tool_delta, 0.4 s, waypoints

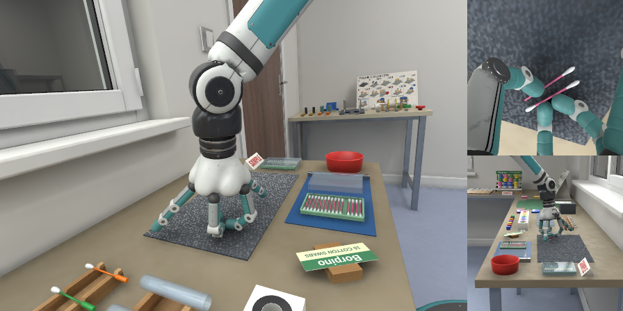R -46 238 404, -8 99 15, 43 17 -88, 15, tips 0 -16 133, 113 -36 129, 9 12 132, -9 13 133, -113 -37 129. Base. Camera 246, -3 25 97, 99 11 0

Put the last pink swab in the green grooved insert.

R500499496500500500496t500504500i500500501m498497500r502497500l500500501 B500500500
